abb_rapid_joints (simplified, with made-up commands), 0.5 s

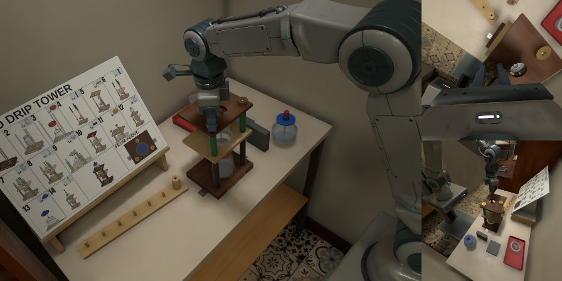R joints -18 21 -15 92 6 68 137, 563 62 284, 0 0 -100, 71 -71 0, 26. Torso joints 434. Camera 88 473 844, 54 -46 -70, -69 -72 -7
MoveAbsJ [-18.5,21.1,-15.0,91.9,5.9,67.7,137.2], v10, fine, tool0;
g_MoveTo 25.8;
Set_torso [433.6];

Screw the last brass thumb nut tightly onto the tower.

MoveAbsJ [-24.2,22.1,-22.9,91.6,9.7,68.6,171.6], v80, fine, tool0;
g_MoveTo 0.1;
